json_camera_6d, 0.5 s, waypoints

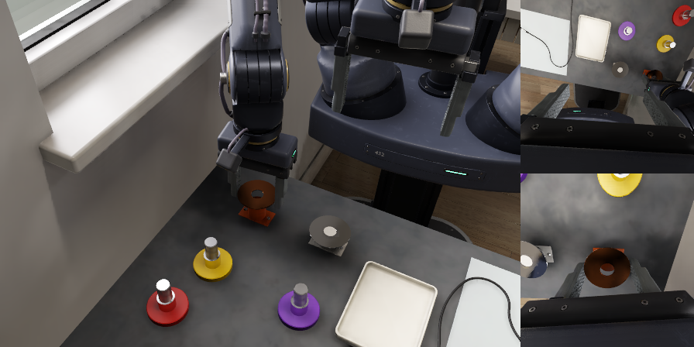R -4 33 822, 0 72 70, -94 -25 25, 64. L 147 -70 564, 0 72 70, -94 -25 25, 110. Camera 649, 1 -72 -70
{"right": {"position": [-0.004, 0.033, 0.822], "rotation": [-0.354, 0.652, -0.671, -0.935, -0.249, 0.251], "gripper": 0.064}, "left": {"position": [0.147, -0.070, 0.564], "rotation": [-0.353, 0.652, -0.671, -0.935, -0.249, 0.251], "gripper": 0.110}}

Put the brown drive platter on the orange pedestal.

{"right": {"position": [-0.003, 0.044, 0.837], "rotation": [-0.354, 0.651, -0.671, -0.935, -0.248, 0.252], "gripper": 0.060}, "left": {"position": [0.147, -0.070, 0.565], "rotation": [-0.353, 0.651, -0.672, -0.936, -0.249, 0.251], "gripper": 0.110}}
